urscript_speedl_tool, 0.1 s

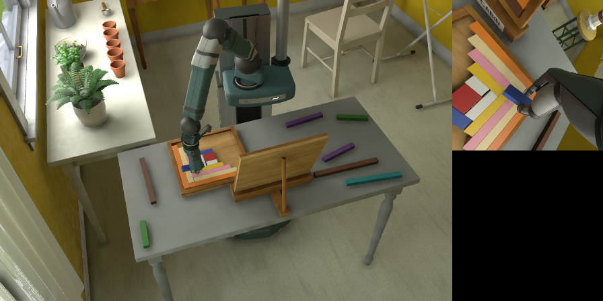R -213 1366 1237, -28 85 46, 23 52 -82, 9, tips 15 31 124, 16 65 125, 7 45 63. Base. Camera 2216, -4 72 69, 100 5 0

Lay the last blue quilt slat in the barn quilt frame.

speedl(in_tool([0.193, -0.040, 0.019, 0.15, -0.63, -1.60]), a=5)
rq_move(255)
set_thumb([0.000, 0.000, 0.000])
set_index([0.000, 0.000, 0.000])
set_middle([0.000, 0.000, 0.000])
set_base([0.000, 0.000, 0.00])
